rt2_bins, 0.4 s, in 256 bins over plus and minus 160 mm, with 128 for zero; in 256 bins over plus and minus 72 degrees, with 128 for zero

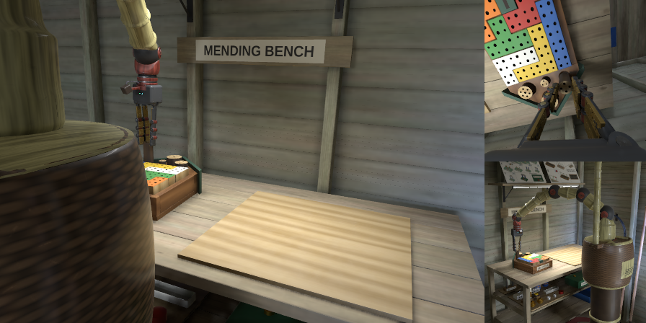R 723 339 1001, 0 3 -100, 18 98 3, 30. Base. Camera -205 -421 1240, 88 39 -26, 41 -91 3

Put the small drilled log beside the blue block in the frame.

0 127 128 106 128 128 128 216 128 128 128
